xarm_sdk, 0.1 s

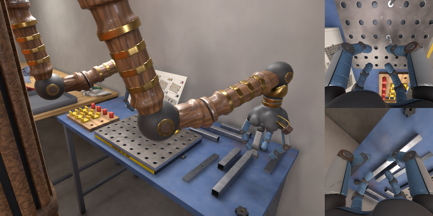R 574 -488 1005, 0 0 -100, 0 100 0, 59, tips 0 -40 179, 39 0 179, 0 40 179, -40 0 179. L 556 138 993, 1 -2 -100, -71 -70 0, 61, tips 0 41 179, 40 0 179, 0 -40 179, -41 0 179. Base. Camera -163 -663 1454, 69 61 -39, 67 -74 1
right.set_servo_cartesian([574.3, -488.3, 1004.7, 179.8, -0.1, 180.0])
right.set_gripper_position(259)
right.move_thumb(0.0, -39.5, 178.7)
right.move_index(39.5, 0.0, 179.0)
right.move_middle(0.1, 39.5, 178.9)
right.move_ring(-39.5, 0.0, 178.9)
left.set_servo_cartesian([555.6, 138.2, 992.7, 179.9, -1.3, -45.3])
left.set_gripper_position(266)
left.move_thumb(0.0, 40.5, 179.3)
left.move_index(39.7, 0.4, 178.9)
left.move_middle(-0.2, -40.2, 178.8)
left.move_ring(-40.6, -0.2, 178.9)
base.move(0.0, 0.0, 0.0)

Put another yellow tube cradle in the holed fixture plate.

right.set_servo_cartesian([574.3, -488.1, 1004.9, 179.9, -0.1, 180.0])
right.move_thumb(0.0, -39.6, 178.7)
right.move_index(39.7, 0.0, 179.2)
right.move_middle(0.1, 40.0, 179.2)
right.move_ring(-40.0, 0.0, 179.2)
left.set_servo_cartesian([537.3, 191.7, 991.2, 180.0, -0.7, -45.2])
left.move_index(40.0, 0.5, 178.5)
left.move_middle(-0.2, -40.4, 178.8)
left.move_ring(-40.6, -0.3, 179.2)
base.move(0.1, -0.2, 0.0)
